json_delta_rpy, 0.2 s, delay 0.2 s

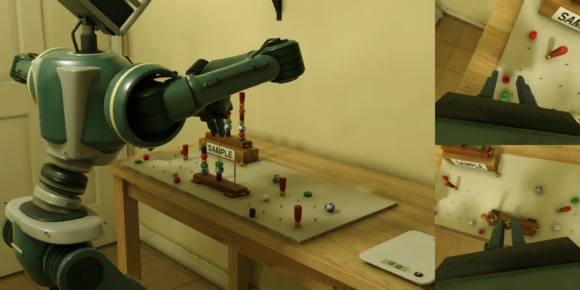R 417 0 182, 45 21 -87, 43 -90 1, 15. L 410 380 64, 49 9 -86, 16 -99 -1, 39. Base. Camera -619 -1265 590, 61 75 -26, 77 -63 -1

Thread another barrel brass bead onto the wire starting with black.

{"right": {"position": {"x": 0.4, "y": 0.4, "z": -4.0}, "grip": 0.09}, "left": {"position": {"x": -0.2, "y": -1.2, "z": -6.0}}}
